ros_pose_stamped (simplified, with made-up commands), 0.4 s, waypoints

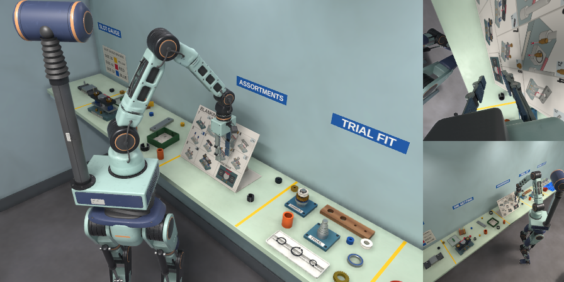R 257 -352 161, 1 0 -100, 78 -62 0, 47. Base. Camera -1102 -445 1089, 84 9 -53, 10 -99 0
pose: {position: {x: 0.2574, y: -0.3516, z: 0.1606}, orientation: {x: -0.901, y: -0.433, z: -0.003, w: 0.000}}
gripper: {position: 0.0467}
base: {forward: 0.0000, left: 0.0000, turn_left: 0.000}

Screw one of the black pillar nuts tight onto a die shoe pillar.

pose: {position: {x: 0.2027, y: -0.4604, z: 0.1588}, orientation: {x: -0.961, y: -0.277, z: -0.001, w: -0.001}}
